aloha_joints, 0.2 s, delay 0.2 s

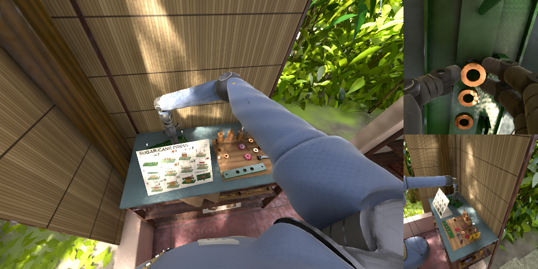R joints 86 5 -116 66 -66 6 -47, 868 46 63, -1 -3 -100, -94 -35 2, 25, tips 0 -23 176, 15 24 178, -15 23 178. Torso joints 876. Base. Head -13 46. Camera 138 -21 873, 68 -15 -72, -22 -98 0
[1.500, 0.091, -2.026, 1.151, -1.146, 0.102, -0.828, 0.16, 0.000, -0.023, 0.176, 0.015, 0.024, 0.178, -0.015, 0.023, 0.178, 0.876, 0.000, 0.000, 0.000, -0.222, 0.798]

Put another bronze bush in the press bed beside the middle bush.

[1.486, 0.087, -2.031, 1.139, -1.137, 0.096, -0.833, 0.07, 0.000, -0.012, 0.172, 0.015, 0.016, 0.175, -0.015, 0.015, 0.175, 0.876, 0.000, 0.000, 0.000, -0.219, 0.798]
